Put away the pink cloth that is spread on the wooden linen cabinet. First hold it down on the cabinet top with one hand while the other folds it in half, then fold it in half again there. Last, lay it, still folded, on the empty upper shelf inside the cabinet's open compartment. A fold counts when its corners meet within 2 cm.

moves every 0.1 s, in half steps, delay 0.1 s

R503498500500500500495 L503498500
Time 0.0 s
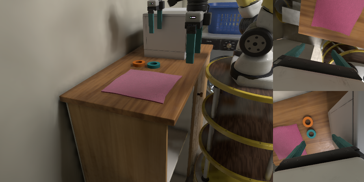C526 R521553537500600500543500590110e607466542 L544557426500600500543500590110e627459432

R493504492500490500500 L499502508508494501500
R479512479500476500491 L493508517521486500500
R468516469500466500500 L489512520528482502500
R467520468500462500495 L487514522531482502500
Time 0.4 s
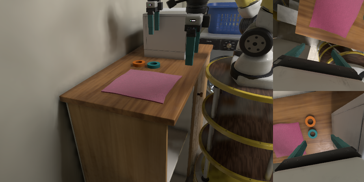C526 R517555534500600500532500595101e604467542 L542558428500599510537490593110e625459432

R468520469498462501500 L488514523531482502500
R467520471498464501496 L488514523531480500500
R468520469500464500500 L488514523531480500500
R468522469501464502495 L488514523531480502500
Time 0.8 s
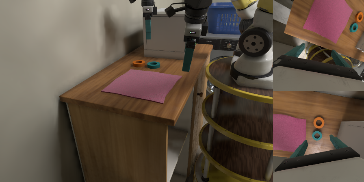C526 R509559527501600500504500600092e596472540 L539562433497594533523469592110e618458435

R470522471500464503500 L491510523528482502500
R472522474498466501500 L491510521528482502500e395496590
R471524475500468500496 L490512522528482502500e386508582
R472526474500466500500 L490516522530482501500
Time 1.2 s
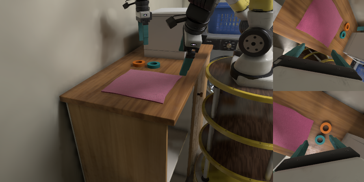C526 R502564521500600500477500597083e588478538 L536565437490585552511449586110e602457447

R474528470498464501495 L488514523531482502500
R472530474498464501500 L490514522531480502500
R473532475500462500496 L491516523531480502500
R475534477500462500500 L490516525533480501500
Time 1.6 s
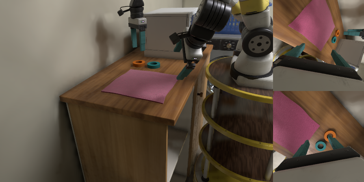C526 R495571514500600500452500587074e581486536 L533568442480571568500431572110e583461453

R476538476500464503495 L490516522531480500500
R479540479500464503500 L490516522530480501500
R483540483500464500495 L491514523531480502500
R485544486500464500500 L491514523531480502500
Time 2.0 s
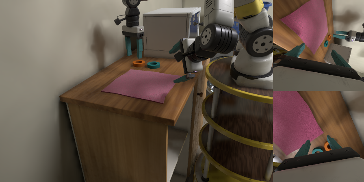C526 R490580509500600500429500570064e574494534 L530572447469553579491416553110e570469449

R490548488498464501496 L491516523531482502500
R495548494498464501500 L491516523530482501500e442552476
R499538498500470500500 L493512519526484499500
R502520499 L498506510514490501500
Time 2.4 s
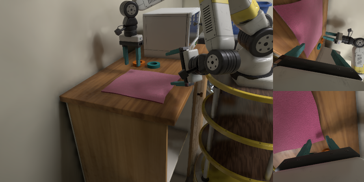C526 R487589507500600500414501551060e569501534 L528576451458536583486407534110e558478444

hold
hold
hold
hold
hold
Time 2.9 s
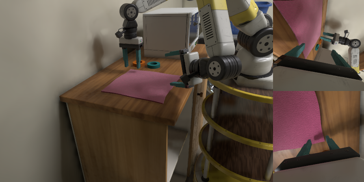C526 R487592507501600500411501546060e569502534 L527577452454531583485405527110e555481442

R504498502 L504496502
R505496503
L504498502
hold
R503498500
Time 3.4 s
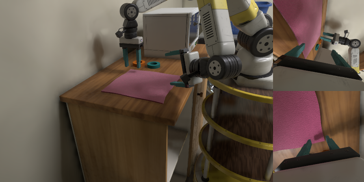C526 R488592507501600500411501546060e569501534 L527576453454531583485405527110e556481442

R503500500
R506512500 L498508513
R508526503 L492520525500502500500
R507530505 L492526525
R504526502500500500496 L497528515500502500500
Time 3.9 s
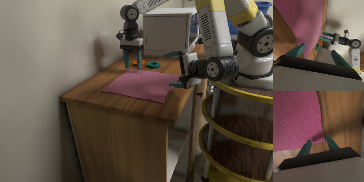C526 R488595507501600500411501546060e569502534 L526579455455531584485405527110e554482443

R504514499 L502518506
R504506499500500503490
R507506499500500503490 L501504502
R511506498500502500490
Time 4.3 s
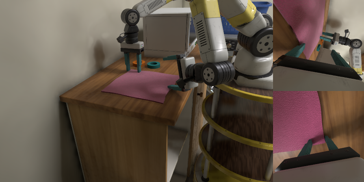C526 R488598507501600500411501546054e568503534 L526582457456531584486405527109e551485443

R515506495500500500490
R516506494501500502490
R519506494500500500490
R518506493500500500490
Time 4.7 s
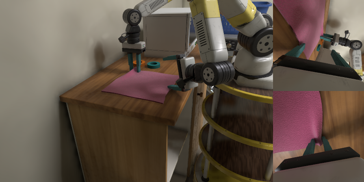C526 R491598506500600500411500546030e569501534 L526582457456531584486405527108e551485443

R519506494500500500490
R518506493500500500490
R515506495502500499491
R509506498502500499495
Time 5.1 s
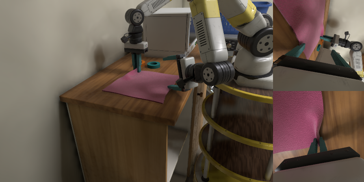C526 R493598505500600499411500546010e571498534 L526582457456531584486405527108e551485443

R507506499500500500495
R506506500500500500495
hold
hold
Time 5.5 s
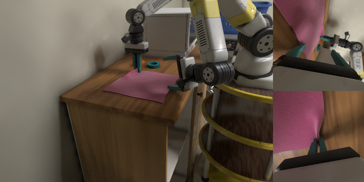C526 R494598505500600500411500547006e571498534 L526582457456531584485405527108e551485443

hold
hold
R506506500500498500490
hold
hold
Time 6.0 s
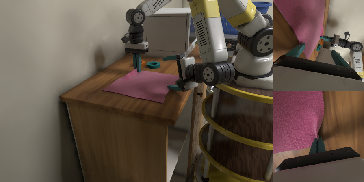C526 R494598505500600500411500546005e571498534 L526582457456531584485405527108e551485443

R507490499501500502500
R513474497504500505500
R522454492505500509500
R535442488505500512500 L504504502
R551440483506500513500
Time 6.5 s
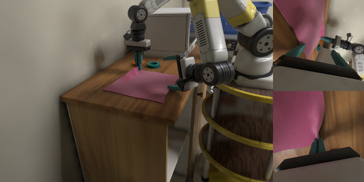C526 R496593503496600502411496546005e575492533 L526582457456531584485405527108e551485443

R563448475508500512500
R570458471509500513500
R576470472507500515500
R580484471506500513500
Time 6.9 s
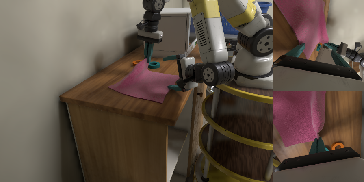C526 R508582498486599507412485546005e589477530 L526582457456530584486405527108e551485443

R579496469508500512500
R576512469509500513500
R573526471509500513500
R561538476506500513500
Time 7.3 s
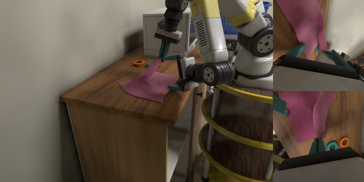C526 R525581491476596512414473544005e603468525 L526582457456530584486405527108e551485443

R547546484505500512500
R529544491505500509500
R515536495504500507536
R507520499
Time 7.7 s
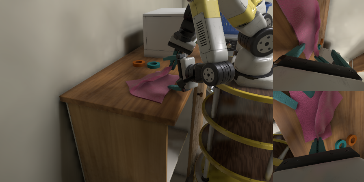C526 R535591487468593516417464543005e607467516 L526582457456530584486405527108e551485443

hold
hold
hold
hold
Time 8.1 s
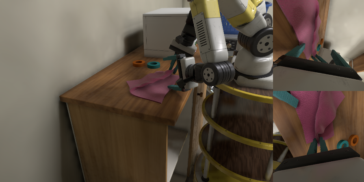C526 R536593487467593517418463543024e607468514 L526582457456531584486405527108e551485443

R504498499
R516492494
R529482485
R531460478497502497500
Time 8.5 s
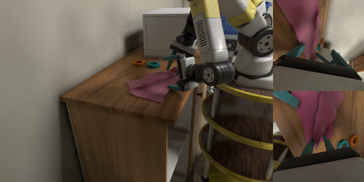C526 R537593486467593517418463543041e608467514 L526582457456531584486405527108e551485443

R520442475495502494500
R485436476492504491500
R451440476492506488506
R426454479491506487500
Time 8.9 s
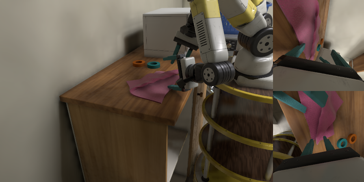C526 R539582481470594514417467545041e612464518 L526582457455530584486405527108e551485443

R416470480488506486512
R412484481488506486500
R411492482490506488507
R409500480488506489500
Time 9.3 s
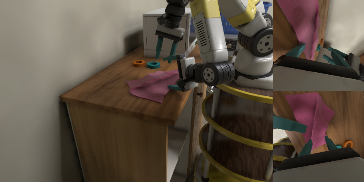C526 R521575476482598508417480551053e598472519 L526582457455531584486405527108e551485443

R409508480488506489500
R411516479488506489500
R414522479489506491500
R418528481492504491500
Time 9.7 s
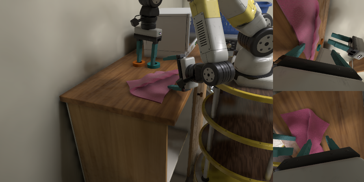C526 R501576472492600501418493556060e580488516 L526582457455531584486405527108e551485443

R428534483493504492500
R447538488
R468536491
R486522496
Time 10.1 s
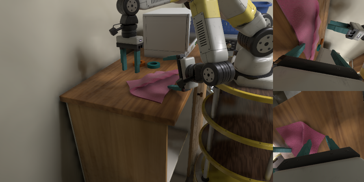C526 R485584468498600496419501559060e567513509 L526582457456531584486405527108e551485443

hold
R501496502498500501500
R503496500
hold
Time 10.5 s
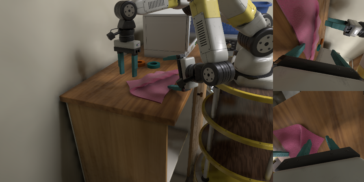C526 R483587468497600496419500559060e565517507 L526582457456530584486405527108e551485443

hold
hold
R511514509503494500500
R514530517506490498500
R514536517505490496500
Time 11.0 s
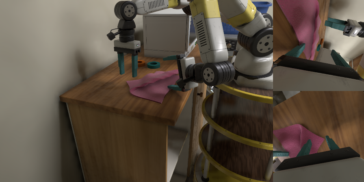C526 R484588468497600496418500557060e565516508 L526582457456530584486405527108e551485443

R513538515505490496500
R509532511
R505524506502498499496
R505512503
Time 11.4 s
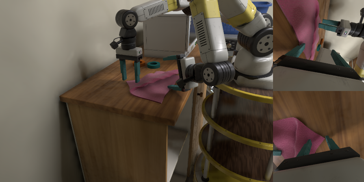C526 R486596471500600500414500552060e565517509 L526582457456530584486405527108e551485443

R504504502500500500490
R509502498501500502490
R513502497501500502490
R516502494500500500490
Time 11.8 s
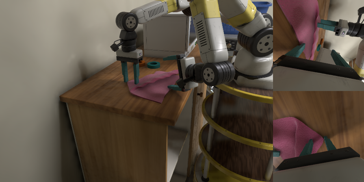C526 R486598471500600500414500551047e565517509 L526582457456530584486405527108e551485443

R516502494500500500490
R518502493500500500490
R518502493500500500490
R516502491500500500490
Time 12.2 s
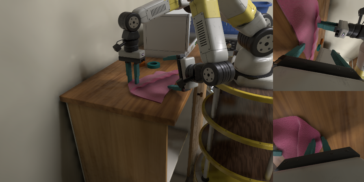C526 R489598470500600500414500551026e566514509 L526582457456530584486405527108e551485443

R515502493500500500490
R512502495500500500496
R509502498500500500504
hold
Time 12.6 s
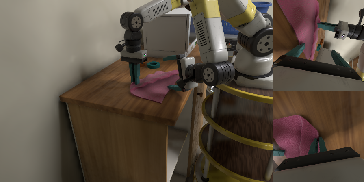C526 R491598468500600500414500552009e567512509 L526582457456530584486405527108e551485443

R504502499500500500495
R504502499500500500493
R504502499500500500493
R504502499498500501493
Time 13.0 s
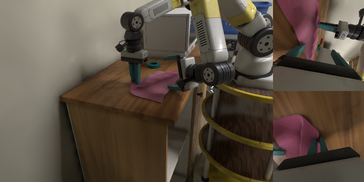C526 R491598468500600500414500552013e567512509 L526582457456530584486405527108e551485443

hold
hold
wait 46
Re494512505
Re487518516
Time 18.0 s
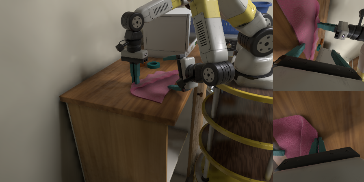C526 R491597468500600500414500552005e567511510 L526582457456530584486405527108e551485443

Re484522524
R504504502500500500500e479528534
Re473536545
Re481532533
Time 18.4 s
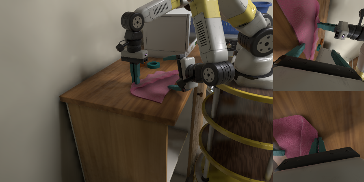C526 R491598468500600500414500551005e565513513 L526582457456530584486405527108e551485443

Re481536530
Re482536526
R503502500e484534519
R504492499501504502500e489528515
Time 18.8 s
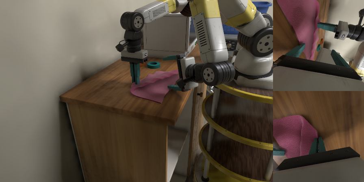C526 R491598468500600499414500552005e562518519 L526582457456530584486405527108e551485443

R507476496503512503500e499502498
R517458480505518503500
R527448464507524505500
R538450449508530506500
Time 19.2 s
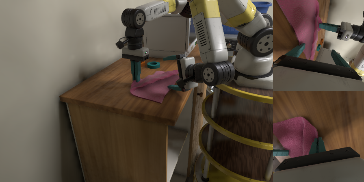C526 R493593466499600502419498558005e562518520 L526582457456531584486405527108e551485443

R546458440509532508500
R549470431509532508500
R551480427508532506500
R552494429508534506500
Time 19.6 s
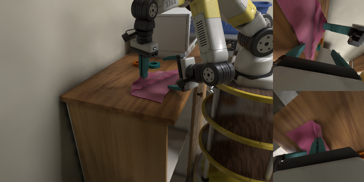C526 R500585455495600508432491573005e567511509 L526582457456530584486405527108e551485443

R552506429508534506500
R547520435508532506500e518526435
R541534444507528508500
R530540461505524506500
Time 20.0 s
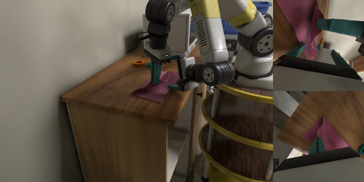C526 R512585437493598517456482588005e572513494 L526582457456530584486405527108e551485443

R517536480504518505500
R508524493503510503500
R504510499
hold
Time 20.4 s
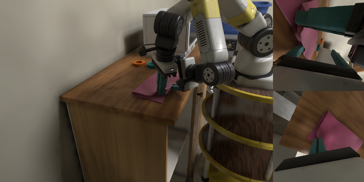C526 R515593432493597521469478592005e574518487 L526582457456530584486405527108e551485443

hold
R502498499
R502498496500500500535
hold
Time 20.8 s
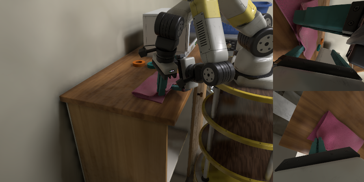C526 R516593431492597521469477592005e574518487 L526582457456530584486405527108e551485443

hold
hold
hold
hold
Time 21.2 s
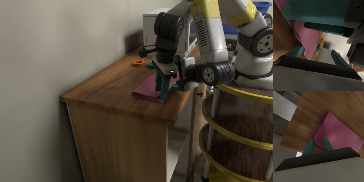C526 R515594431493597521469477592037e574519486 L526582457456530584486405527108e551485443

R504496499497500500500
R509494479489500496500
R517488459481500493500
R522478446474500491500e491510511
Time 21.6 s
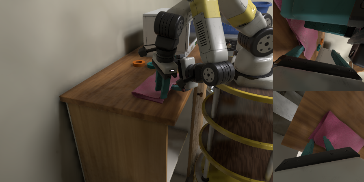C526 R516593429494598518469481593040e574519486 L526582457456531584486405527108e551485443

R520464446471502491504e489506518
R502460477482508497500e495498512
R485460510494516502510
R480474523502524506500
